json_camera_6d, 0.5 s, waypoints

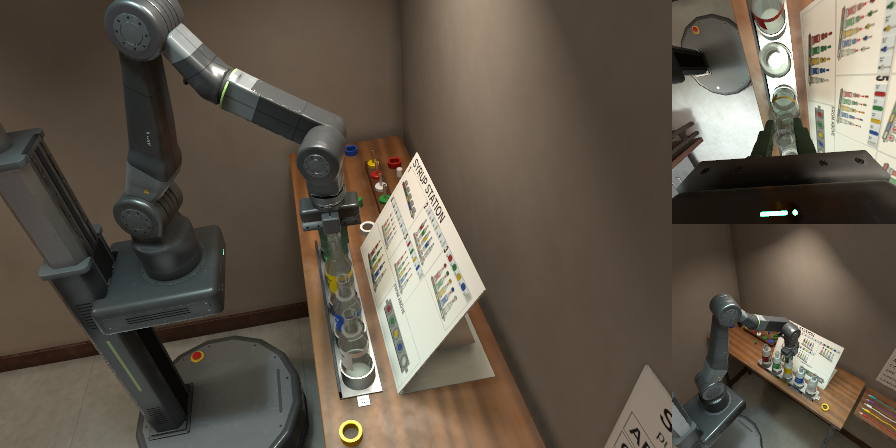R 0 48 1020, 12 75 65, 99 -13 -2, 27. Base. Camera 892, -11 -75 -65
{"arm": {"position": [0.000, 0.048, 1.020], "rotation": [-0.068, -0.643, 0.763, 0.991, -0.132, -0.023], "gripper": 0.027}, "base": [0.000, 0.000, 0.000]}

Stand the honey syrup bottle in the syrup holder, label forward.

{"arm": {"position": [0.002, 0.066, 1.035], "rotation": [-0.067, -0.643, 0.763, 0.991, -0.132, -0.024], "gripper": 0.000}, "base": [0.000, 0.000, 0.000]}
